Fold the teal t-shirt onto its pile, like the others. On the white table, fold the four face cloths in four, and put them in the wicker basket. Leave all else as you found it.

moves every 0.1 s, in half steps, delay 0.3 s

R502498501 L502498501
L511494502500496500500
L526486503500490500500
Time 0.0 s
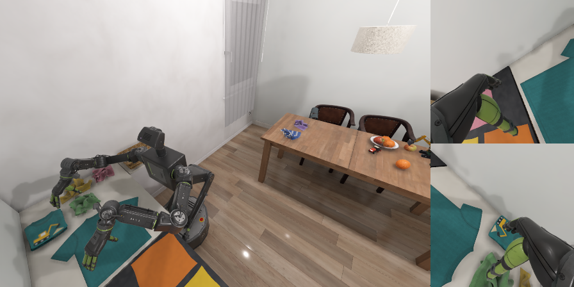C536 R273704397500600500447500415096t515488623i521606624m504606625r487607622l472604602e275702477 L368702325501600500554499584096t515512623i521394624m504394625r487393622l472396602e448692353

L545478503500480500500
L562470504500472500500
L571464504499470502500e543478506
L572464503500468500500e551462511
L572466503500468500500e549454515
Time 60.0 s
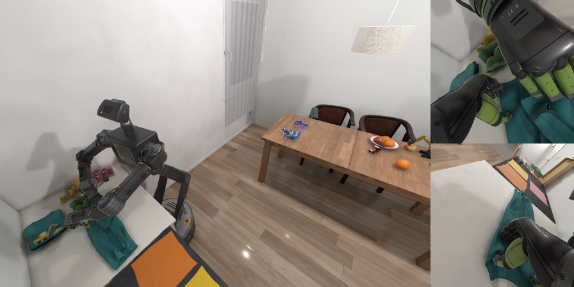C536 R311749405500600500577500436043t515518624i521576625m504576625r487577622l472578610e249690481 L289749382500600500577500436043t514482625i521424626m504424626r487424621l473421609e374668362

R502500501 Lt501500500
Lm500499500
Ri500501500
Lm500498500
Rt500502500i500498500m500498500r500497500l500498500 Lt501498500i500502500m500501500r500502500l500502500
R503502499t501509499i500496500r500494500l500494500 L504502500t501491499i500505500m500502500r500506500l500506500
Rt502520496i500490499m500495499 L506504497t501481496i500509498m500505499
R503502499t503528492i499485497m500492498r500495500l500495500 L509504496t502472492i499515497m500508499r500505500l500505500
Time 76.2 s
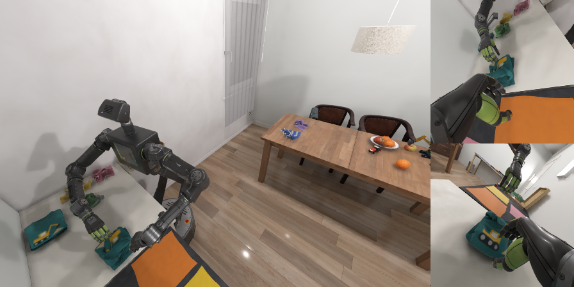C536 R337740363527594482578467446056t515511624i521582625m504583625r487583622l472585610e259688443 L405722340499600500597501474041t515481624i521425626m504425625r487424621l472423609e477649381

R500522500
R502510501
hold
hold
hold
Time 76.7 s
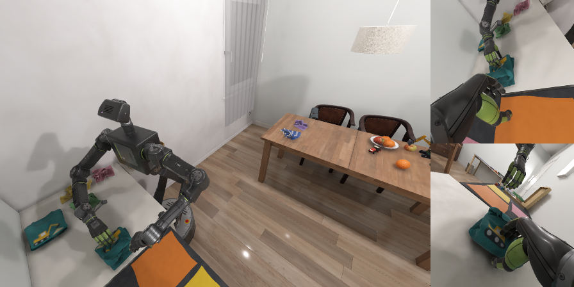C536 R338747361528594481577466446056t515511624i521582625m504583625r487583622l472585610e263694442 L405722340499600500597501474041t515481624i521425626m504425625r487424621l472423609e477649381

hold
hold
R498498503
hold
hold
R499496502
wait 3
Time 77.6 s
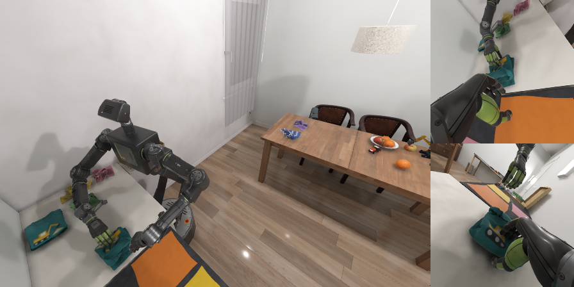C536 R338748361528594481577466446056t515511624i521582625m504583625r487583622l472585610e264694443 L405722340499600500597501474041t515481624i521425626m504425625r487424621l472423609e477649381

R499500502t501501500r500496500l500496500
R500502500t501507500i500496500m500498500r500494500l500494500
R502502501t500505500i500495500m500495500r500496500l500498499
R502502501t500505500i500495500r500495500l500497499
Rt500504500i500495500m500495500l500497500
R500502500i500495500m500495500r500495500l500494500
Rt500504500i500495500m500495500r500496500
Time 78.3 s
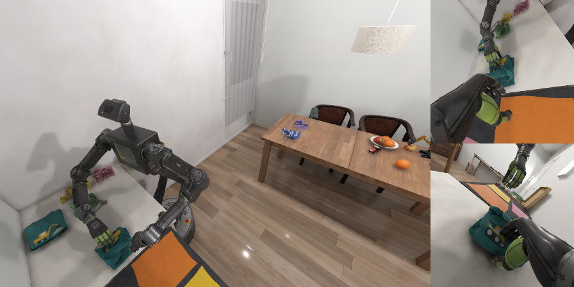C536 R339748361528594481577466446050t515516625i521580625m504581625r487579622l472580610e264694442 L405722340499600500597501474041t515481624i521425626m504425625r487424621l472423609e477649381

R500502500t500504500i500495500m500495500r500495500l500495500
R500504500t500504500i500495500m500495500r500495500l500496500
Rt500504500i500495500m500495500r500495500l500495500
R501504503t499504500i500495500m500495500r500495500l500496500
R502504501t499504500i500495500m500495500r500494500l500495500
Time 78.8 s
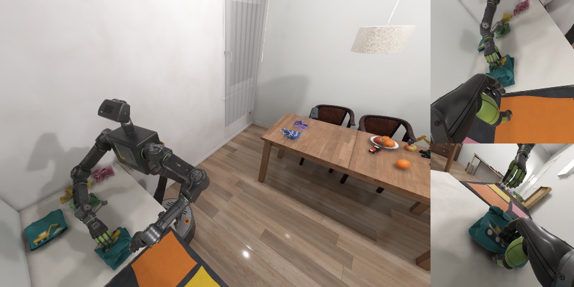C536 R339748360528594481577466446037t515521624i521572625m504573625r487572622l472574609e265695442 L405722340499600500597501474041t515481624i521425626m504425625r487424621l472423609e477649381

Rt499504500i500495500m500495500l501496500
R502504501t500504500i500495500m500495500r500494500l501495500
Rt500504500i500495500m500495500l500496500
R503504502t500504500l500497500
R503502502t500504500i500495500m500495500r500496500l500496500
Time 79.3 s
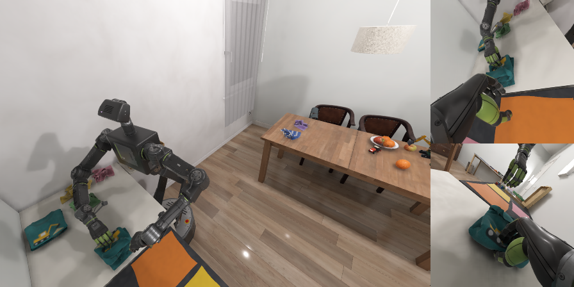C536 R339749360528594481577466446023t515527624i521565626m504565625r487565622l472567609e265695442 L405722340499600500597501474041t515481624i521425626m504425625r487424621l472423609e477649381

Rt500504500
Rt500504500l500497500
Rt500507498i499495498m500498499r500494499l500494500
Rt501517494i499489496m500495498r500493499l500493500
Rt503524490i499485494m501493497
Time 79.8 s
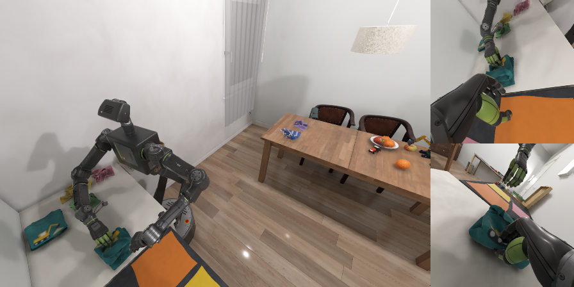C536 R339750360528594481577466446011t515533624i521559626m504558625r487559622l472561609e266695441 L405722340499600500597501474041t515481624i521425626m504425625r487424621l472423609e477649381

Rt503522491
Rt503522490i499486495
R499500502t503523490m500494498
Ri499485494m500493497r500498500l500499500
Rt503524489i499484494
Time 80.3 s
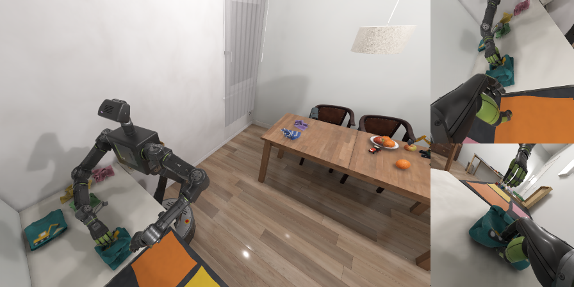C536 R339750360528594481577466446001t516539623i521556625m505555624r487552622l472553609e266695441 L405722340499600500597501474041t515481624i521425626m504425625r487424621l472423609e477649381

Rm500493497r500497500l500498500
hold
Rm500493497
Rt504525488i501484493m501493497
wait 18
R499490502e494488494
R499480502
R500466500
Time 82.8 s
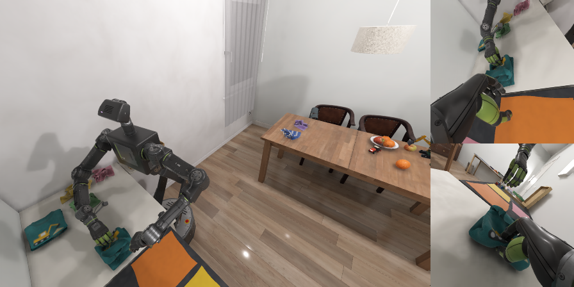C536 R339750360528594480577465446001t516539623i521555625m505554625r487550622l472551609e266695441 L405722340499600500597501474041t515481624i521425626m504425625r487424621l472423609e477649381

R503458502m500493497
R503452499501500503500
R503452499503500506500
R504452498503500506500l500499500
R504452498506500506500
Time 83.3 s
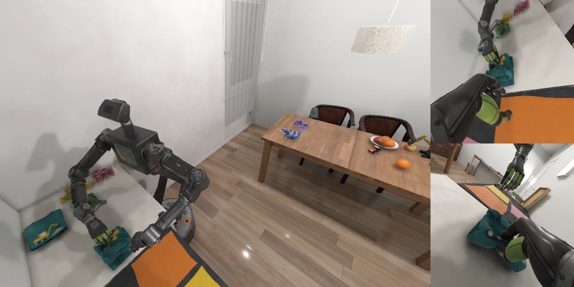C536 R340744360528594481577466446000t516539623i521555625m505554624r487550622l472551609e263691440 L405722340499600500597501474041t515481624i521425626m504425625r487424621l472423609e477649381

R504452498506500506500
R505452499505500507500
R505454499505500507500
R504452498503500506500
R504452498503500506500
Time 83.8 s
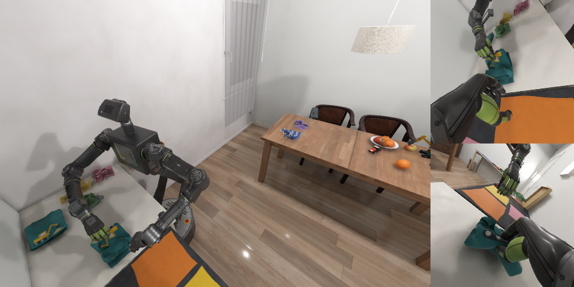C536 R340732359523596485579473445000t516539623i521555625m504554625r487550622l472550609e261684435 L405722340499600500597501474041t515481624i521425626m504425625r487424621l472423609e477649381

R504454500505500507500
R504462500504500505500e502470480
R502472501502500504500
hold
hold
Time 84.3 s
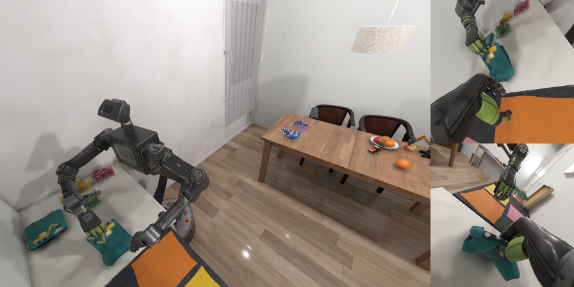C536 R341720358516598489580480444000t516539623i521555625m504554624r487549622l472550609e261676430 L405722340499600500597501474041t515481624i521425626m504425625r487424621l472423609e477649381

hold
R499496502
hold
hold
hold
hold
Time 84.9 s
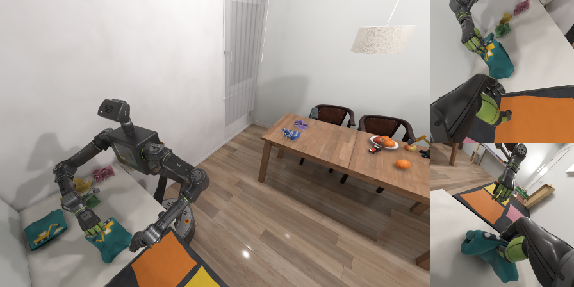C536 R342717358514598490581482444000t516539623i521555625m504554625r487549622l472550609e261673429 L405722340499600500597501474041t515481624i521425626m504425625r487424621l472423609e477649381

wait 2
R501486503502500501500
R501472503504502505500
R501456503505504507500
R501446503507504508500
R502442501507502508500
R502440501507502508500
R500440500507504511500
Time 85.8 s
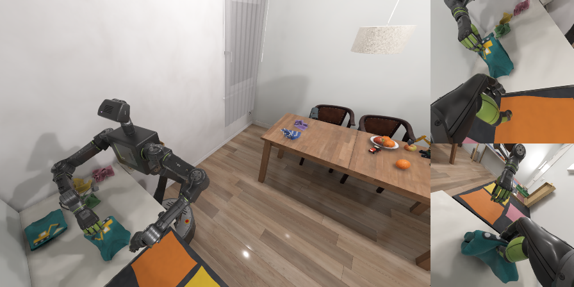C536 R342712358511599492580486442000t516539623i521555625m504554624r487549622l472550609e261669426 L405722340499600500597501474041t515481624i521425626m504425625r487424621l472423609e477649381

R499442502507506511500
R496450502505510507500e505456487
R493460505502514504500e498462496
R485470505502522501500e495472501
R483476506502526501500
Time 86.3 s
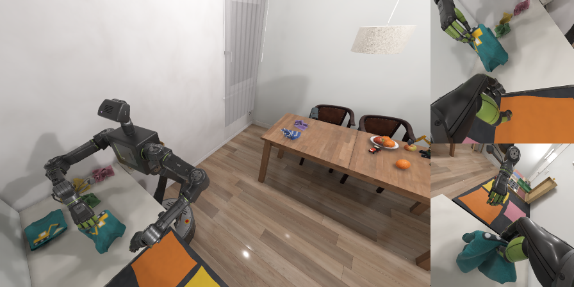C536 R342697358502600498579498439000t516539623i521555625m504554624r487549622l472550609e263658421 L405722340499600500597501474041t515481624i521425626m504425625r487424621l472423609e477649381

R481480505500528500500
R481480505500528500500
R483482506500528500500
R484482507500528500500
R483480506500528500500
